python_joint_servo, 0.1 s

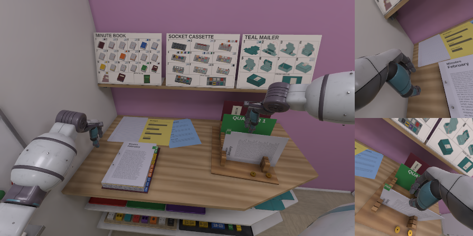R joints 31 101 -38 116 54 -56 75, 528 -632 262, 0 -1 -100, 79 -61 1, 15, tips 21 40 153, 34 75 154, 9 76 154. L joints 60 14 -37 72 25 -69 19, 896 65 157, 6 -2 -100, -98 20 -6, 52, tips 21 -22 153, 30 -94 154, 6 -94 154. Torso joints 555. Base. Head -26 34. Camera 125 -39 734, 75 -36 -56, -44 -90 0
right.servo_j([0.547, 1.762, -0.656, 2.021, 0.946, -0.976, 1.311])
right.gripper.move(0.015)
right.move_thumb(0.021, 0.040, 0.153)
right.move_index(0.034, 0.075, 0.154)
right.move_middle(0.009, 0.076, 0.154)
left.servo_j([1.041, 0.248, -0.642, 1.261, 0.439, -1.205, 0.337])
left.gripper.move(0.052)
left.move_thumb(0.021, -0.022, 0.153)
left.move_index(0.030, -0.094, 0.154)
left.move_middle(0.006, -0.094, 0.154)
torso.move(0.555)
base.move(0.000, 0.000, 0.000)
head.move(-0.452, 0.593)

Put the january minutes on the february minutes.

right.servo_j([0.547, 1.765, -0.660, 2.021, 0.947, -0.971, 1.317])
